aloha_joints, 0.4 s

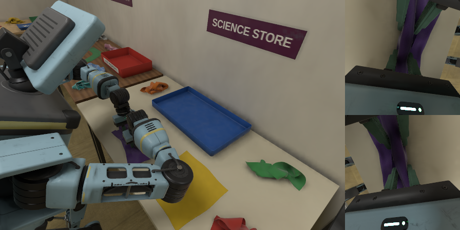R joints 100 32 -85 116 72 -74 0, 432 -39 19, 5 31 -95, 99 -14 1, 26. L joints 114 29 -99 109 87 -63 -20, 442 30 19, -5 -31 -95, -99 15 0, 26. Torso joints 361. Base. Camera 125 -643 714, 53 58 -62, 75 -66 2
[1.987, 0.507, -1.729, 1.899, 1.511, -1.102, -0.340, 0.24, 1.750, 0.563, -1.477, 2.022, 1.254, -1.293, 0.006, 0.23, 0.361, 0.000, 0.000, 0.000]

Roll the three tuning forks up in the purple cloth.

[1.987, 0.508, -1.728, 1.899, 1.513, -1.103, -0.344, 0.19, 1.750, 0.564, -1.477, 2.022, 1.254, -1.293, 0.005, 0.16, 0.361, 0.000, 0.000, 0.000]
